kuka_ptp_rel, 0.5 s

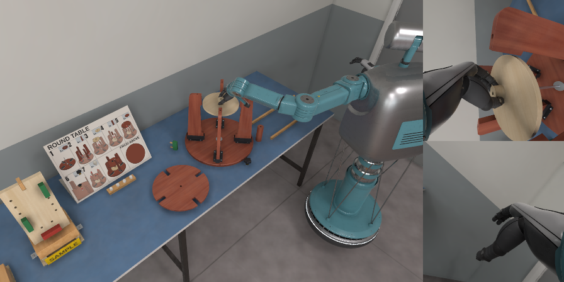R joints 20 18 -9 105 27 -33 -2, 619 -201 137, 63 23 -74, 73 17 67, 84, tips 15 -3 124, 21 96 126, 4 96 125. L joints 93 118 -81 69 -53 56 84, 266 791 286, 27 51 -82, -90 43 -3, 25, tips 16 -26 124, 21 -66 125, 4 -65 125. Torso joints 255. Base. Camera -942 1115 1216, 70 -16 -70, -21 -98 2

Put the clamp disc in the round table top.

L: PTP_REL {A1 1.56, A2 -0.31, A3 -4.47, A4 -0.24, A5 1.82, A6 -2.22, A7 -2.09}
L: GRIP(9.7)
